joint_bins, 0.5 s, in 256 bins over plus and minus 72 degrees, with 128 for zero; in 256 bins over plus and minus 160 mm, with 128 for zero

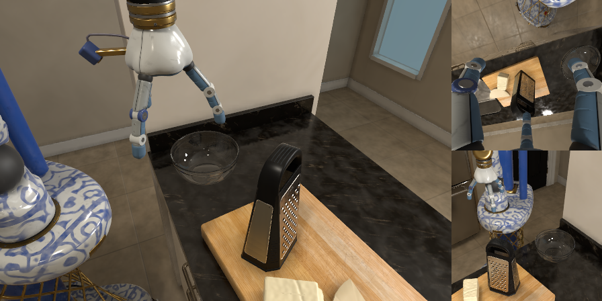R joints -9 10 3 71 -1 99 -77, 461 83 389, 0 0 -100, 1 100 0, 142, tips 0 -82 147, 70 41 147, -70 41 147. Torso joints 580. Camera 703 -270 650, -30 73 -61, 93 37 -1

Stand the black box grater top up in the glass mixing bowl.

125 136 125 119 131 122 167 208 128 140 128 119 123 128 137 123 128 128
